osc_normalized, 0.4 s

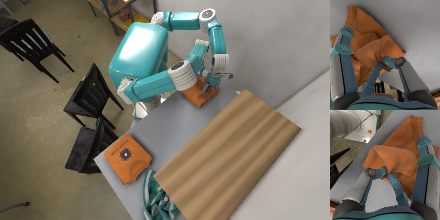R 353 22 125, -3 -6 -100, 84 -55 1, 0, tips 0 -1 122, 76 0 122, 0 11 121, -76 0 122. L 458 -48 125, -3 -6 -100, 85 -53 1, 1, tips 0 3 123, 75 0 122, 0 -11 122, -76 0 122. Base. Camera 392 -617 949, -17 39 -90, 96 27 -7

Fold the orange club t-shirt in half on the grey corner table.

[-0.134, -0.205, 0.274, -0.134, 0.091, 0.001, 0.99, 0.000, 0.000, 0.000, 0.000, 0.000, 0.000, 0.000, 0.000, 0.000, 0.000, 0.000, 0.000, -0.132, -0.208, 0.270, -0.139, 0.096, -0.012, 1.00, 0.000, 0.000, 0.000, 0.000, 0.000, 0.000, 0.000, 0.000, 0.000, 0.000, 0.000, 0.000, 0.000, 0.000, 0.000]
